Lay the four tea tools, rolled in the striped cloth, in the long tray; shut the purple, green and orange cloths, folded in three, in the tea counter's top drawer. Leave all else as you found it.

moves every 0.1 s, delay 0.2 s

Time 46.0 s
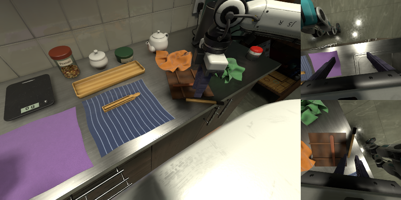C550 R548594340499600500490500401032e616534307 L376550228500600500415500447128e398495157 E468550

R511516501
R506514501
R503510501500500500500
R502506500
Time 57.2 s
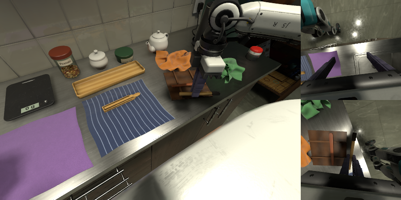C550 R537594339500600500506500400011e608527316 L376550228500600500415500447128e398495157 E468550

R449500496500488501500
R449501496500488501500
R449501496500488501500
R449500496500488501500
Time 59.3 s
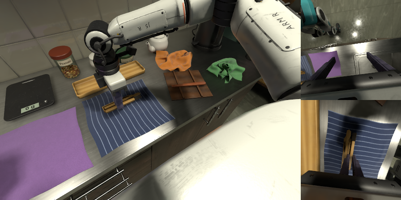C550 R470606334500600500553500415011e543519336 L376550228500600500415500447128e398495157 E468550

hold
hold
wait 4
R500497500500500500515
R501493500
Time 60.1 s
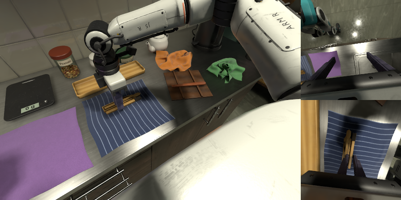C550 R470606334500600500553500415019e543519336 L376550228500600500415500447128e398495157 E468550

R502486501
R503481502
R510479505500501500500
R519480508500503500500
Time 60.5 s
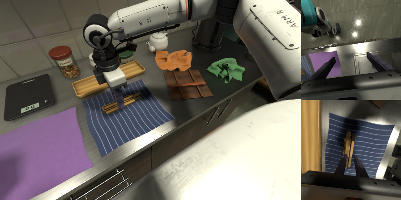C550 R471600334500600500553500415034e544517336 L376550228500600500415500447128e398495157 E468550

R531486512500505500500e530491499
R540493516500507500500e538495499
R545498519500508499500e543500498
R547499520500508499500e543504496
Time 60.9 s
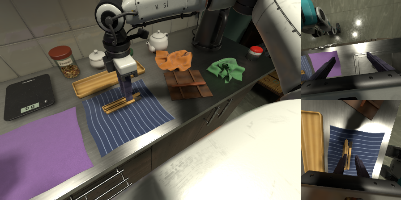C550 R486594341499600500545500411034e558514336 L376550228500600500415500447128e398495157 E468550

R547499519500508499500e544505493
R547498519500508500500e542505490
R547498520500509500500
R547498520499509499500
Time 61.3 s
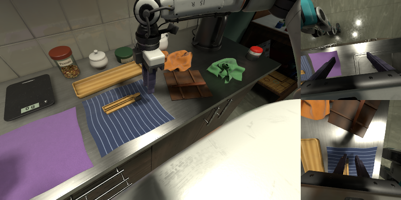C550 R504593348499600500535501406034e577515332 L376550228500600500415500447128e398495157 E468550

R547499519499508499500
R548499519500508499500
R547499519501508499500
R544500518500508499500
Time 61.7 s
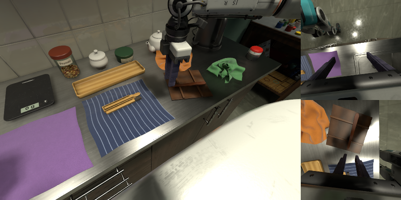C550 R525593356499600500523500403034e594520326 L376549228500600500415500447128e398495157 E468550

R538505515500506499500e521507486
R529510511500504499500
R518514506
R509516502500501499500
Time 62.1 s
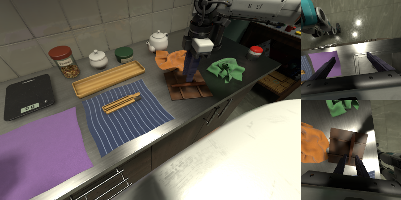C550 R541595363499600500514500401034e603525320 L376550228500600500415500447128e398495157 E468550

R504512501
R503508500
hold
hold
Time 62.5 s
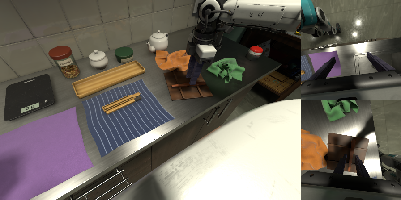C550 R545601363500600499513499401034e605527319 L376550228500600500415500447128e398495157 E468550

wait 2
R499501500
R499502500
R500504500
R500505500
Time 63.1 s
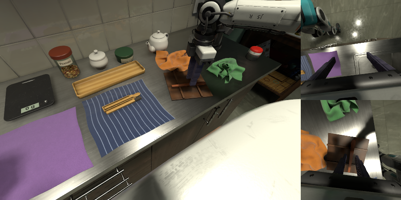C550 R544601363500600500513500401034e604527319 L376550228500600500415500447128e398495157 E468550

R501507500
R500508500
R500508500
R500506500
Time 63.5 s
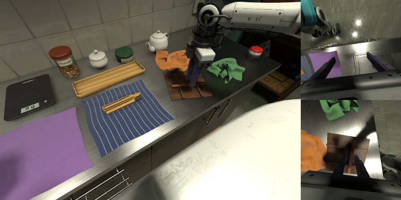C550 R544603363500600500513499401034e604527319 L376550228500600500415500447128e398495157 E468550

R500504500
R500503500
hold
hold
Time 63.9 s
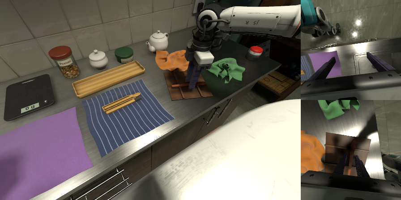C550 R544606363500600500513499401034e604528320 L376550228500600500415500447128e398495157 E468550

hold
R500500500500500500495
hold
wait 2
R500500500500500500495
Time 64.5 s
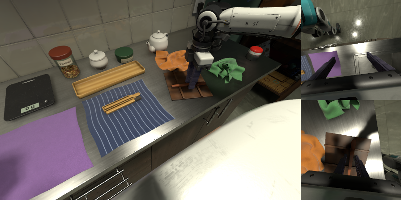C550 R544606363500600500513500401029e604528320 L376550228500600500415500447128e398495157 E468550

hold
R500500500500500500495
hold
R500500500500500500495
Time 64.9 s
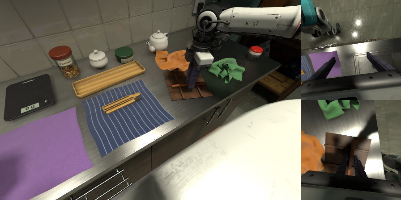C550 R544606363500600500513500401019e604528320 L376550228500600500415500447128e398495157 E468550

hold
R500500500500500500495
hold
hold
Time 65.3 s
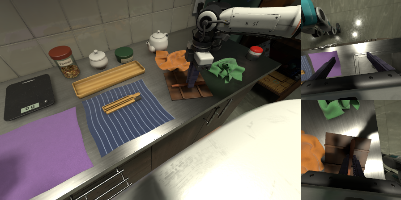C550 R544606363500600500513500401014e604528320 L376550228500600500415500447128e398495157 E468550

hold
R500497500
R500493500
R499487500
R498482499
R492479497500499500500
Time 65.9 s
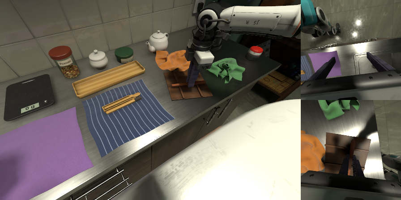C550 R544604363500600500513500401014e604527319 L376550228500600500415500447128e398495157 E468550

R483480494500498500500
R470487491500495500500
R460494489500492500500e475486516
R454498487500491500500e470483517
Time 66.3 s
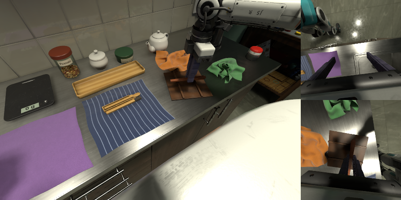C550 R537595361500600500517500401014e601524322 L376550228500600500415500447128e398495157 E468550

R451499486500491501500
R451500485500491501500
R451500486500491501500
R451500486500491501500
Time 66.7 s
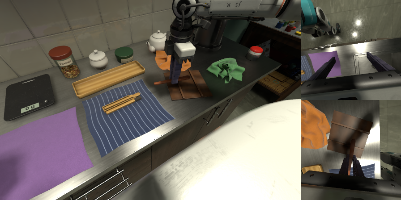C550 R519595356501600500528500404014e586518330 L376550228500600500415500447128e398495157 E468550

R451500486500491501500
R450500486500490501500e456491508
R451500486500491500500e455494506
R455502486500492500500e458499504
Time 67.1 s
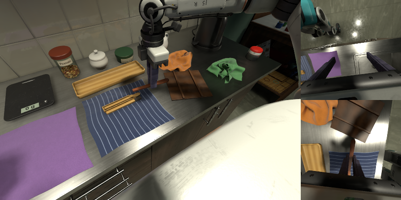C550 R497595350500600500542500409014e567515335 L376550228500600500415500447128e398495157 E468550

R461506487500492501500e464502502
R470512490500495501500e473505501
R480517492e480507501
R488519494
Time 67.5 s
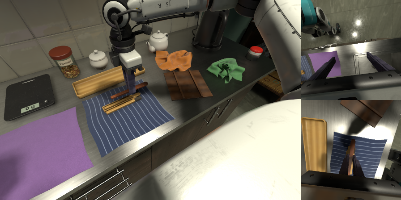C550 R478596344501600500553499415014e550516336 L376550228500600500415500447128e398495157 E468550

R492516496
R497512498
R499507499
R500504500
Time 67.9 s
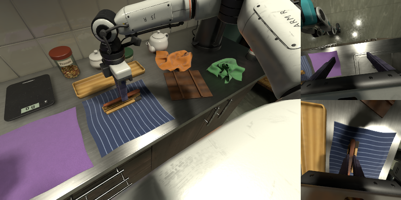C550 R473604342500600500553500415014e546519337 L376550228500600500415500447128e398495157 E468550

R500502500
R500501500
hold
hold
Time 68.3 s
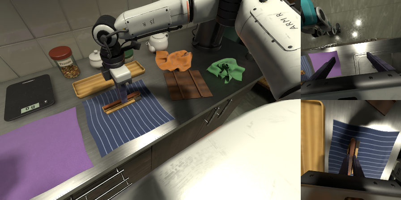C550 R473606342500600500553500415014e546519337 L376550228500600500415500447128e398495157 E468550

R500500500500500500516
hold
hold
hold
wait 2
